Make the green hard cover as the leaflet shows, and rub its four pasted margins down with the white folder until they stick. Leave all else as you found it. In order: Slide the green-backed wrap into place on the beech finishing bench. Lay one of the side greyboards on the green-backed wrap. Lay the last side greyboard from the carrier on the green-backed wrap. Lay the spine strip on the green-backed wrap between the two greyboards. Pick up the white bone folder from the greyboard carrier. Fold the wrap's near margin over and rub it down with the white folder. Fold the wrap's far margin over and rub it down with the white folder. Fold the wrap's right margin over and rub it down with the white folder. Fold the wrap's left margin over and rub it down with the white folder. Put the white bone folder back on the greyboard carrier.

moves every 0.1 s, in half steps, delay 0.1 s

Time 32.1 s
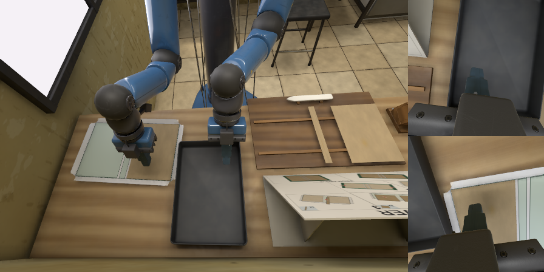C561 R453635305499598480400500505000e463615387 L511635304497588452400500505000e547604402

R602502516498500499500 L591504515503500499500
R602500516496500498500 L592504518504498500500
R604498516496498498500 L594502519
R604498516496498498500 L593500516503498499500
R604500516497498501500 L592502518
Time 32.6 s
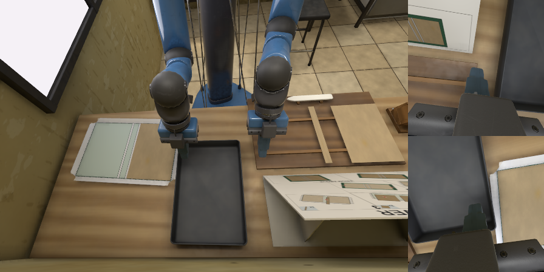C561 R478635309499597478400500504000e471617391 L534636308498589454400500504000e557610407

R602500516497498501500 L592504518504500500500
R602500516496498498500 L593504516504498500500
R604500517 L591502515503498499500
R604498516498498499500 L592502518503498499500
R602498516496498498500 L592502518504498500500
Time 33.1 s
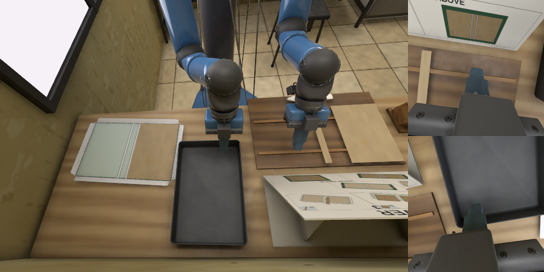C561 R510635314499597475400499503000e483616392 L562637313498590457400500503000e569614413

R604500516496498498500 L592502518
R604500516 L592502518503498499500
R602498516498498499500 L592502518504498500500
R602498516496498500500 L593502516
R603498518 L593502516503498499500
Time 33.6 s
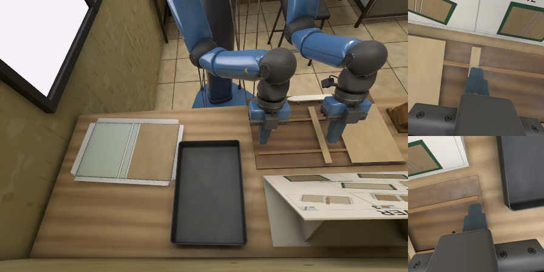C561 R536635318499596472400500502000e493613391 L586637318499592460400500502000e576615414

R603498518496500498500 L592502518503498499500
R602498516496498498500 L592502518504500500500
R602500516 L592502518
R602500516496498498500 L592502518503498499500
R604500516 L592502518
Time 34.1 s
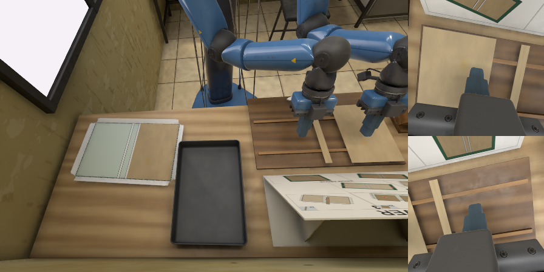C561 R565635323499595470400499501000e508605390 L612638323499593463400499502000e586613414

R604502516496498498500 L592502518503498499500
R599504517 L591502517504498500500
R590516515498498499500 L582502516
R573524512498498499500 L569500512503498499500
R539516506 L538498508
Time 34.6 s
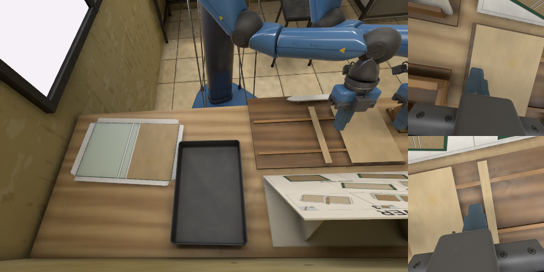C561 R592637327499594467400499500000e525591389 L637639328499594465400499500000e597610412

R511504500 L510498502
hold
L497498501
R498500499498500499500
hold
